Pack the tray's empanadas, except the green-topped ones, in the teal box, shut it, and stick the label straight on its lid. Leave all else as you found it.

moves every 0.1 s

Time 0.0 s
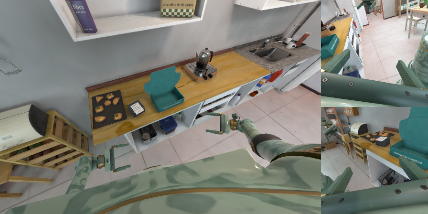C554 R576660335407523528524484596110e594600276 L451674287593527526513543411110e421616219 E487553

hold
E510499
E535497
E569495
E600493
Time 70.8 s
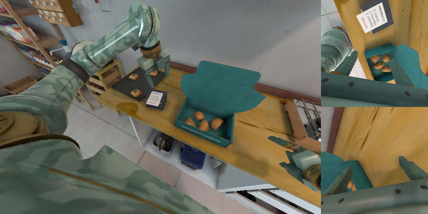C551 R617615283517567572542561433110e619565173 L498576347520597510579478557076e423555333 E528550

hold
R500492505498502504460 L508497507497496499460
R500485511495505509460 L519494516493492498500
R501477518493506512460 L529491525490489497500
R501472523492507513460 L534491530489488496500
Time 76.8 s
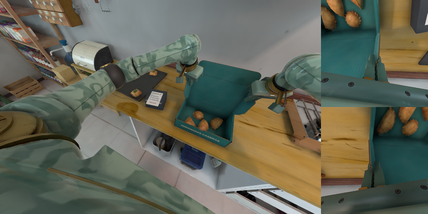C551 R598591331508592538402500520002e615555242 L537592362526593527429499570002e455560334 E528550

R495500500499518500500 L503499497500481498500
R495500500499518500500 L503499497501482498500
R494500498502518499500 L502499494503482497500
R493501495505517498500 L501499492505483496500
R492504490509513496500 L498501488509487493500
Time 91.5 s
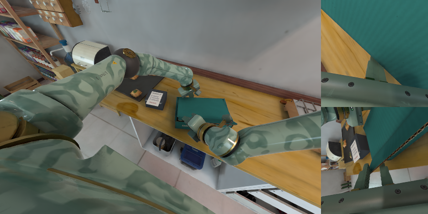C551 R527604314475562574566567466023e596525262 L550628372542590513414544474000e470547333 E528550

R501500503
R501499502 L500499496
R501499501 L501499497
R500499499 L501499498
R500499497 L501499499
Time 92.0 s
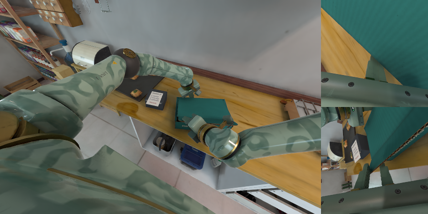C551 R527603313475561576565568467023e597526262 L550628371542590513414544474000e470547333 E528550

R500499495499499499500 L501500502500499500500
R501500494498495500500 L499500508500498500500
R503502493497492502500 L496498513500496500500
R505502493496489504500 L488496513500492500500
R506502492496487505500 L481495509500487500500
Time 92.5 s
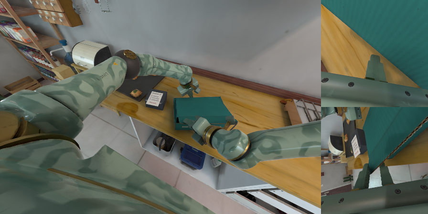C551 R528604310464561571565571472023e602526257 L548627376541590515416544468000e470548333 E528550

R506502492496487504500 L476494508500485500500
R504502493497490503500 L475494507500485500500
R502501496498495501500 L479495506500488500500e486488504
L485496504500491500500e489494503
R500500499 L491497503500495500500
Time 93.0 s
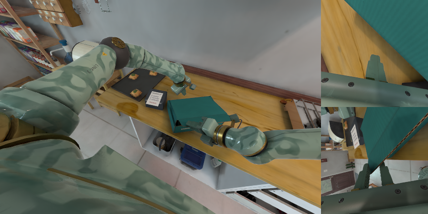C551 R530604308451561563563574478023e609526250 L537625380536590524426544449000e462540335 E528550

L497499501500498500500
L500500499
hold
L502500498500501500500
L510502492500504500500e503509499
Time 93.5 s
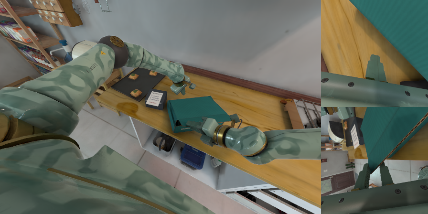C551 R530604308451561563563574478023e609526250 L537624380536590525426544448000e462540335 E528550

L518505484500507500500e506512498
L516504481500506500500
R500500499 L510502482500503500500
R499500499500502498500 L509500487501503500500
R499500498500505498500 L512500492500504500500
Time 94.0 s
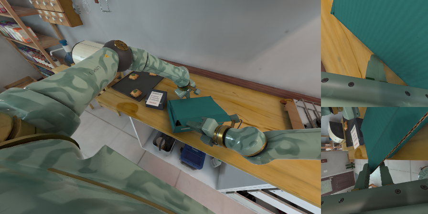C551 R530604308451561563563574478023e609527250 L543626372538590522422543454000e465542334 E528550

R499500498500507499500 L515500494500504500500
R499500499500507499500 L517500494500504500500
R499500499500509499508 L520500492500505500500
R499500499499510499500 L523500489500506499500
R499500499500511499500e490501511 L525500487500507499500
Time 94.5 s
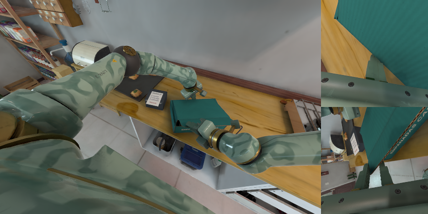C551 R530604307463561570559574467022e607528253 L553626368539590519418544462000e472546332 E528550

R499500499500512499500 L527500485500508500500
R499501499500512499500 L526500484500507500500
R500501499500511500500 L524500484500507500500
R500500499500509500500 L520501484500506500500
R499500499500508499500 L517501485499505500500
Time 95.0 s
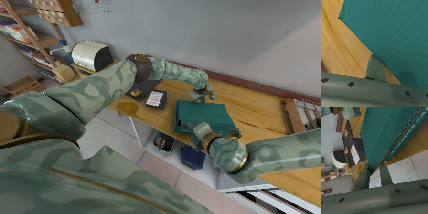C551 R530604306478561576551574456022e602532259 L564626362541590514414543472000e481550328 E528550

R499500499500507499500 L515501486499504499500
R499501499499506500500 L513500490500504499500
L506498502
L499495514500500500500
R500500500500500499490 L483494521500496500500e490494506
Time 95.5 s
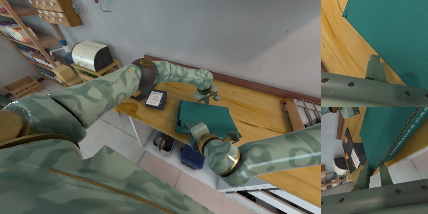C551 R529604306486561578546573450021e599534261 L569625360542590511413544477000e484552326 E528550

L469496520500493500500
R499501500500500499505 L461498518500491500500
R500501499499499499504 L462500515500491500500
L477499509
R500500499499500499497
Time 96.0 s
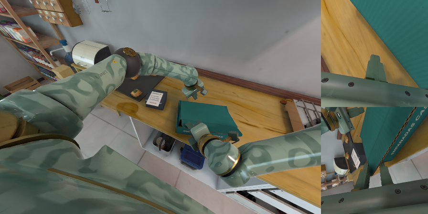C551 R530604306486561578547574451022e600535261 L553625369541590517417544466000e471547332 E528550

hold
R500500499500500499490
R500500499500500499490
R500501499499500499503
hold
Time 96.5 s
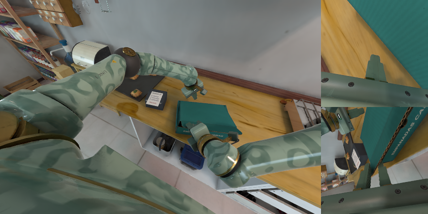C551 R529604306486560578546574451017e600535261 L553625369540590517417544466000e471547332 E528550

hold
R501500500 L490500504500498500500
R501501501 L482500507500496500500
L486500506500496500500
hold
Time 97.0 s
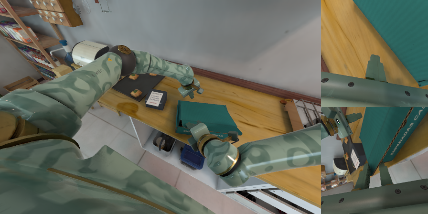C551 R530605306487561578547573450021e600535261 L549625371540590518418544463000e467546334 E528550

L500500500
hold
hold
R500500500500500500508 L489499500500496499500
R500500499500499500500 L479500501500491499500
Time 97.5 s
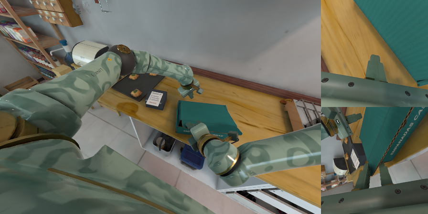C551 R530605306486561578547573450028e599535261 L547625371539590519419544461000e465545334 E528550

R500498496500496499500 L472500501500487500500
R500496493500492499500 L472502498500487500500e479491504
R501496493500487499500 L482505491500492500500
R502497495501483498500 L493508485
R503498496501481498500 L499506489
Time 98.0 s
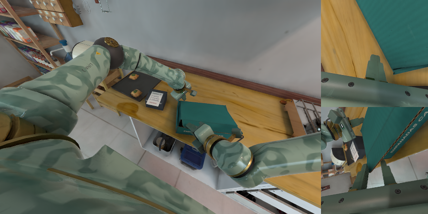C551 R530604304476561575554573458029e605530256 L536627370536590526427544448000e458541336 E528550

R503498496501481498500
R502498496500484498500 L500500499
R502500496500487498492
R500510495501492498500
R500520494501496498500
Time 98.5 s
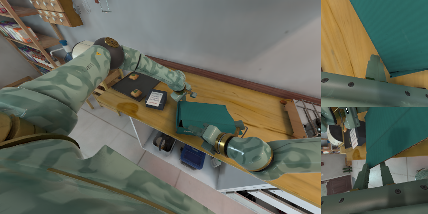C551 R531605302457561566567571478023e609526250 L536628368536590526427544448000e458541336 E528550

R499526494501498498500e506532500
R499527494501498497500e507537497
R499526495502498497500e506538495
R500524497502498497500e505532494
R500524498502498497500e503530494
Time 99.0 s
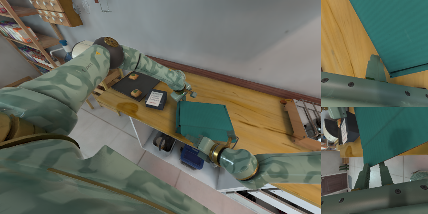C551 R530617299457561566570569482022e612544248 L536627368536590526427544448000e457541336 E528550

R500522499501498497500
R501520501
R501516503500500499500
R501510503
hold
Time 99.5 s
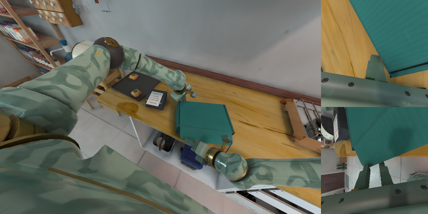C551 R531627299457561566572567485022e612553247 L536627368536590526427544448000e457541336 E528550

hold
hold
R502501504
R503500507
R503496509
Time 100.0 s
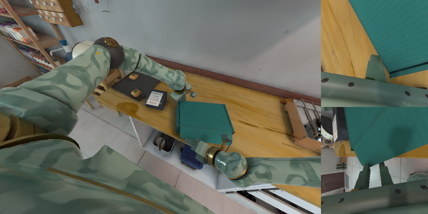C551 R531628300457562566572567485022e612553247 L536627368536590526427544448000e457541336 E528550

R502491510
R501486511 L500502497499500500500
R501481512
R502477514
R502474514
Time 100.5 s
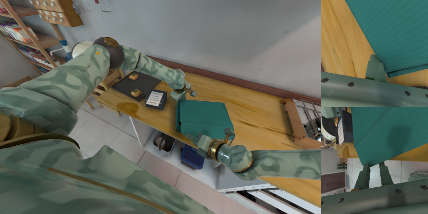C551 R532619303457562565572567484022e612546249 L536627369536590526427544448000e457541337 E528550

R502473516
R502474518 L500504494499500500500
R502476517
R501479514
R501487509
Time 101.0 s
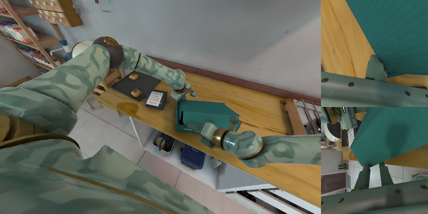C551 R533607308457562566573567485022e611533249 L536627369536590526427544447000e457541336 E528550

hold
hold
hold
R502503510500500500500
R504507518500499500500
R505508524501499499500
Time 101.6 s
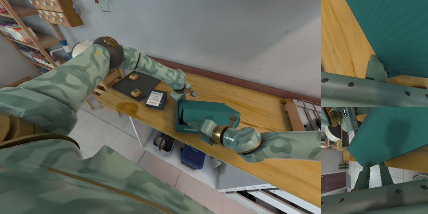C551 R533608312456561565572567486023e611533250 L536627369536590526427544447000e457541336 E528550

R505507525
R504504524
R503500519
R500493500499502500500
R498486479499504501500e503487494
